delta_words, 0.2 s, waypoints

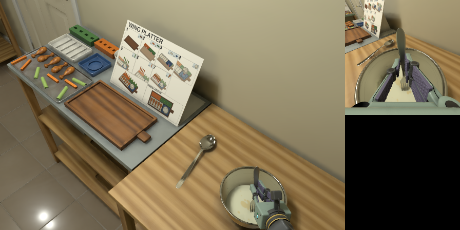R 265 913 525, -11 41 90, 99 6 10, 11. Base. Camera 1035, 0 74 68, 100 0 0

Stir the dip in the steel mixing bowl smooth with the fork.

R left 39 away 10 tipaway 0 close 11 B500500500
